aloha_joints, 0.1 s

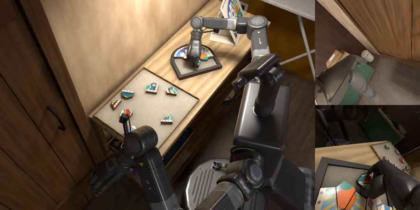R joints 97 82 -102 82 128 -88 -105, 371 -469 37, 0 0 -100, -18 98 0, 26, tips 15 17 124, 15 73 126, 6 44 69, -10 41 61, -21 40 55. L joints 130 64 -80 102 74 -115 66, 447 396 364, 0 0 -100, -76 -65 0, 96, tips 15 12 123, 21 -106 124, 4 -106 125, -13 -107 122, -28 -104 102. Torso joints 217. Base. Camera 189 665 1240, 20 -54 -82, -95 -33 -1
[2.262, 1.117, -1.402, 1.775, 1.300, -2.009, 1.153, 1.00, 0.015, 0.012, 0.123, 0.021, -0.106, 0.124, 0.004, -0.106, 0.125, -0.013, -0.107, 0.122, -0.028, -0.104, 0.102, 1.700, 1.436, -1.778, 1.423, 2.238, -1.533, -1.839, 0.27, 0.015, 0.017, 0.124, 0.015, 0.073, 0.126, 0.006, 0.044, 0.069, -0.010, 0.041, 0.061, -0.021, 0.040, 0.055, 0.217, 0.000, 0.000, 0.000]

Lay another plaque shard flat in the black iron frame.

[2.262, 1.117, -1.402, 1.775, 1.300, -2.009, 1.154, 1.00, 0.015, 0.012, 0.123, 0.021, -0.106, 0.124, 0.004, -0.106, 0.125, -0.013, -0.107, 0.122, -0.028, -0.104, 0.102, 1.701, 1.436, -1.778, 1.424, 2.237, -1.534, -1.838, 0.12, 0.015, 0.021, 0.124, 0.015, 0.068, 0.125, 0.006, 0.043, 0.070, -0.010, 0.041, 0.061, -0.021, 0.040, 0.056, 0.217, 0.000, 0.000, 0.000]
